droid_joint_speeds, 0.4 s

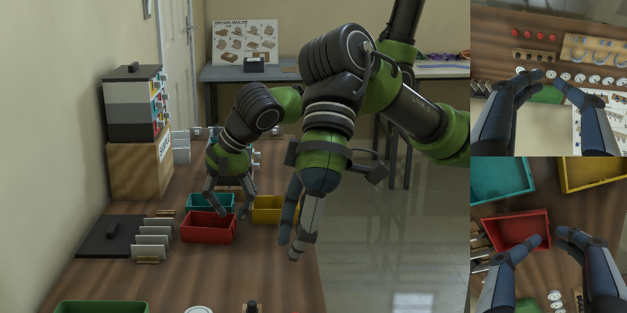R joints -35 12 85 -26 -69 -134, 517 30 63, -5 0 -100, -99 14 5, 22, tips 0 -20 145, 12 19 146, -12 19 146. L joints 26 -6 130 -30 -93 -119, 411 424 215, 25 0 -97, -2 100 -1, 15, tips 0 16 145, 12 -16 146, -12 -16 146. Torso joints 667. Base. Camera 449 987 542, 6 -94 -35, -100 -5 -3

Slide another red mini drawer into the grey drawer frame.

[0.00, 0.00, -0.14, -0.03, 0.12, 0.07, 0.83, 0.000, 0.000, 0.000, 0.000, 0.000, 0.000, 0.000, 0.000, 0.000, 0.00, 0.00, 0.00, 0.00, 0.00, 0.00, 0.88, 0.000, 0.000, 0.000, 0.000, 0.000, 0.000, 0.000, 0.000, 0.000, 0.000, 0.000, 0.000, 0.000]
